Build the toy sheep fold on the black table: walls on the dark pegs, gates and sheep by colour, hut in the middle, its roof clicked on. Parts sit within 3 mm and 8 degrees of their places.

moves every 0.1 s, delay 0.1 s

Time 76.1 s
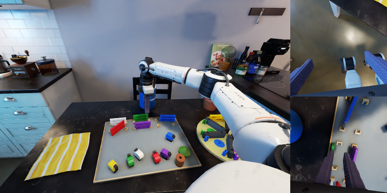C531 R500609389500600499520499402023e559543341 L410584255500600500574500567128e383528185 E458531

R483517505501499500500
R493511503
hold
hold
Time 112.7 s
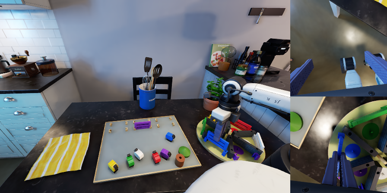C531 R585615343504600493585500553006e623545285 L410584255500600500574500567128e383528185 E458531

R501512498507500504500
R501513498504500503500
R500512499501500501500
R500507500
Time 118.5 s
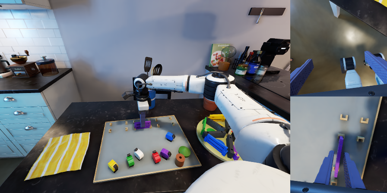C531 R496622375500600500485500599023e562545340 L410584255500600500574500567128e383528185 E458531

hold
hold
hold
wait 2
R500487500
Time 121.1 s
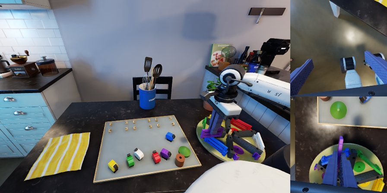C531 R578602341505600500494500600006e623545285 L410584254500600500574500567128e383528185 E458531

R548496480500501498500
R548499481
R546503482499501499500e501501464
R538511484499501499500e499504472
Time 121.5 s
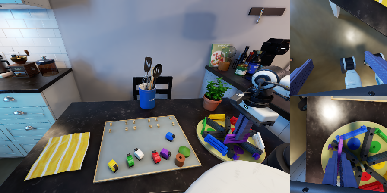C531 R599601333507600501495500600006e626541264 L410584255500600500574500567128e383528185 E458531

R528519488e498505479 Le500501501
R515522494500500498500e499505489 Le500500502
R504522499e500503496
R500514500e500503500 Le500503501
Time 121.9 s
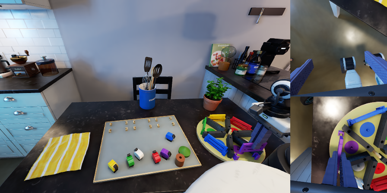C531 R612608328508600500496500600006e626544255 L410584255500600500574500567128e383528185 E458531

hold
hold
hold
R500503501
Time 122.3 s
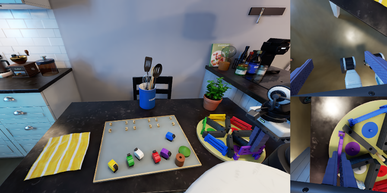C531 R612611328508600500496500600006e626544255 L410584255500600500574500567128e383529185 E458531

R499506501
R498506500
R497504500
R498504500
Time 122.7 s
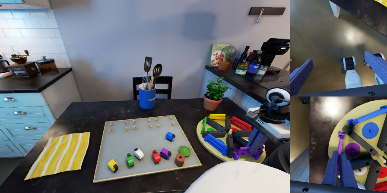C531 R612613328508600500496500600006e626544255 L410584255500600500574500567128e383529185 E458531

R500506500500501502500
R501510500500501506500
R502512500500500508500
R501513500
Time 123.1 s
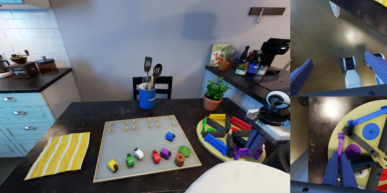C531 R612616328504600500496500600006e626545255 L410584255500600500574500567128e383529185 E458531

R501512500500500501500
R501507500e499506501
Re499506500
hold
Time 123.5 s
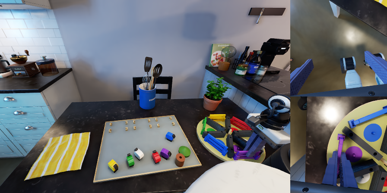C531 R612620328500600500496500600006e626548254 L410584255500600500574500567128e383529185 E458531

hold
R500502500500500500510
R500501500
hold
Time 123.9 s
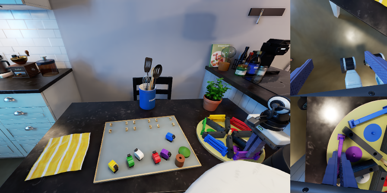C531 R612621328500600500496500600006e625549254 L410585255500600500574500567128e383529185 E458531

hold
hold
R500499500
hold
hold
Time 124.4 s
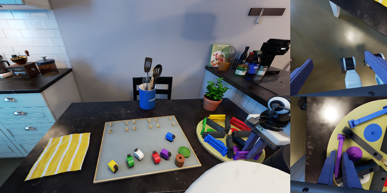C531 R612621328500600500496500600016e625549254 L410585255500600500574500567128e383529185 E458531

hold
R500487500
R498475500500500500516
R487473500500502500500
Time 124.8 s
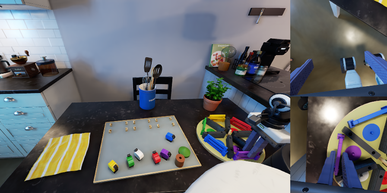C531 R612617328500600500496500600016e625548254 L410585255500600500574500567128e383529185 E458531

R474478501500504500500
R461486501499506500500e502498515
R452493501499509500500e502503521
R448498502500510500500
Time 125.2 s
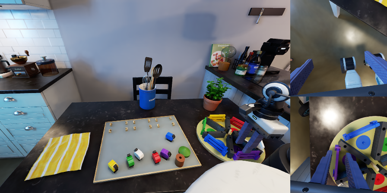C531 R601609328500600500502500600032e626545257 L410584255500600500574500567128e383529185 E458531

R448500502500511501500
R447501501500512501500
R447500502500513501500e495500543
R447500502500513501500e492500547
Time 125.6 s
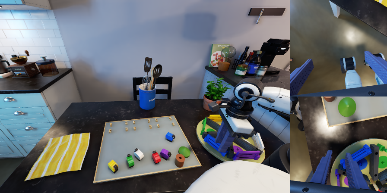C531 R575608329501600500520500598032e626544271 L410585255500600500574500567128e383529185 E458531

R447500502500513501500e488498550
R447500502500513501500e483498552
R447500502500512501500
R447501502500512501500
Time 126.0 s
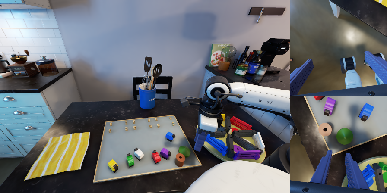C531 R552608329500600500539500592032e620543293 L410584255500600500574500567128e383529185 E458531

R448502502500511501500
R451505502500509501500
R457510501501508500500
R470515501501505501500
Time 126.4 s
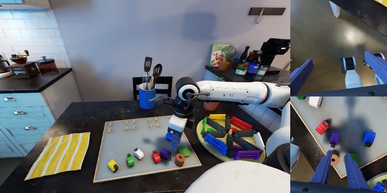C531 R530610330500600500552500585032e606542316 L410584255500600500574500567128e383529185 E458531

R482517500500502501500
R493511500500501501500
hold
R500500500
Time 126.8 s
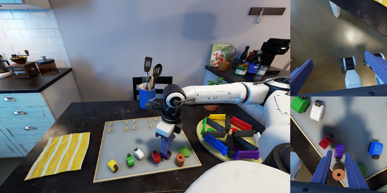C531 R523615330500600500555500583032e597543324 L410584255500600500574500567128e383529185 E458531

hold
R500501501
R500511501
R500522500
R500524500
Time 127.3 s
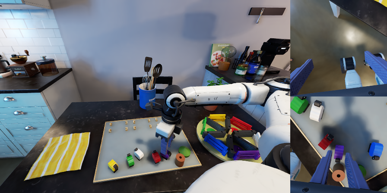C531 R523616330500600500555500583032e598543324 L410584255500600500574500567128e383529185 E458531

R500519500
R500510500
R500503500
hold
